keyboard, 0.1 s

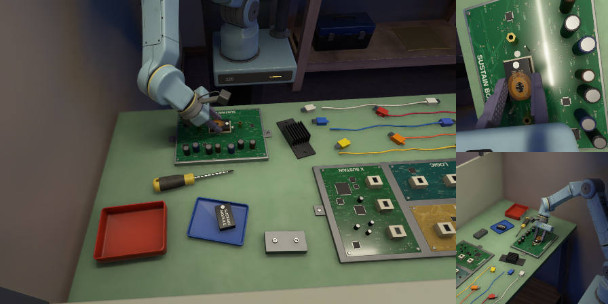R -44 532 491, 59 81 3, 5 0 -100, 33. Camera 570, -2 79 61, 100 3 0

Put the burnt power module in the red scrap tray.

> r3 x33
